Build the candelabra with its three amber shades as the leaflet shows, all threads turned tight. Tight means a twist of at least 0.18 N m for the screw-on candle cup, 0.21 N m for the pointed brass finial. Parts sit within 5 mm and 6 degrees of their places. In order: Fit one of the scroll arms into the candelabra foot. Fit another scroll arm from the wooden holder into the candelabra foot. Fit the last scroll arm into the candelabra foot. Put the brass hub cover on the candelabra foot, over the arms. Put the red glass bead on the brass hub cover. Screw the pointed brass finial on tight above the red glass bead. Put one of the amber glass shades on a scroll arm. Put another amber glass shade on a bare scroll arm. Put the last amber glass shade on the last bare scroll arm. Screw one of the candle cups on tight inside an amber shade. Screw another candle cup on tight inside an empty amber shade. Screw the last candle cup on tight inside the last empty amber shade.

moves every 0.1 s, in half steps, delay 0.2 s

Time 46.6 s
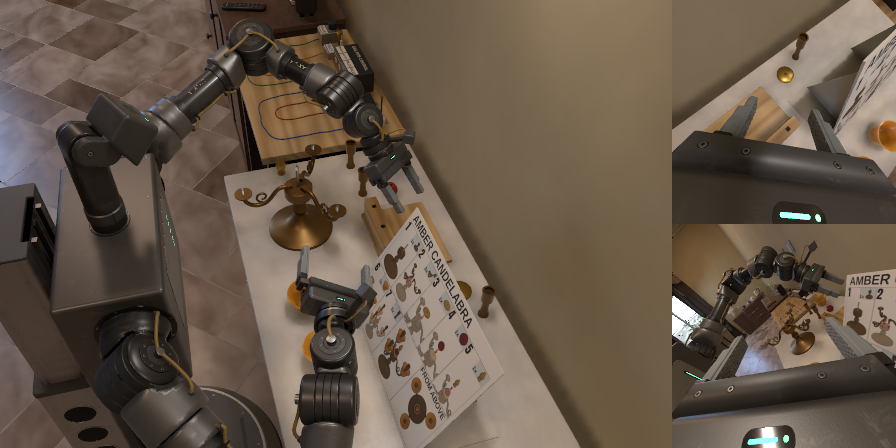C546 R498722441501507600591542496110e489758326 L542755511552576460439500421072e453689569

L520524484498502498503
L524540476
L531554471
L537564468
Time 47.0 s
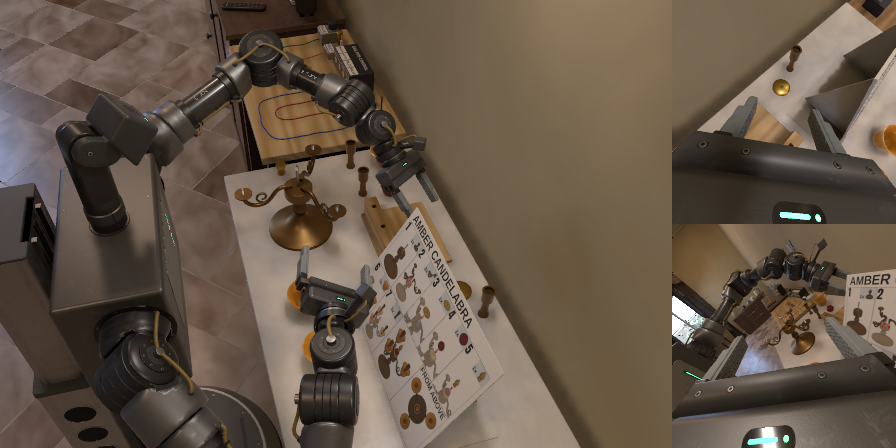C546 R498722441501507600591542496110e489758326 L550758507552570452432500426072e458694567

L538566466
L538566464
L538566464
L538566464
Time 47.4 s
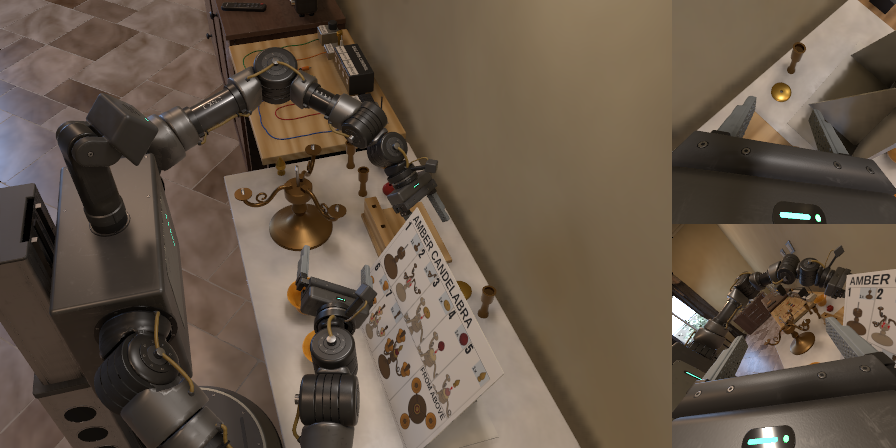C546 R498722441501507600591542496110e489758326 L557770501552570452432500427075e466703560

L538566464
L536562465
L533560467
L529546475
